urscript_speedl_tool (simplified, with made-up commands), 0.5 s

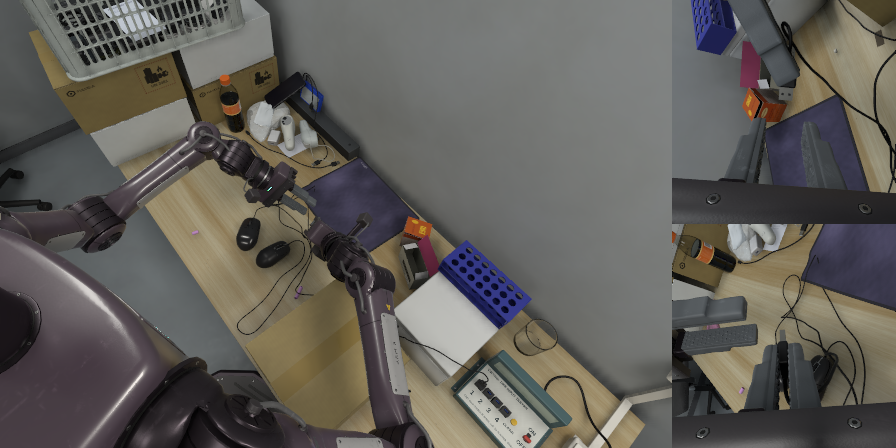R -17 831 502, -30 58 75, 73 65 -21, 7. L -47 821 554, 77 60 -21, -63 77 -12, 28. Base. Camera 1080, 3 85 52, 100 -3 0

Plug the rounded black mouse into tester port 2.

right: speedl(in_tool([0.000, -0.001, 0.000, 0.00, 0.00, 0.00]), a=5)
right: rq_move(255)
left: speedl(in_tool([-0.015, 0.000, -0.031, 0.00, 0.00, 0.00]), a=5)
left: rq_move(189)
set_base([0.000, 0.000, 0.000])
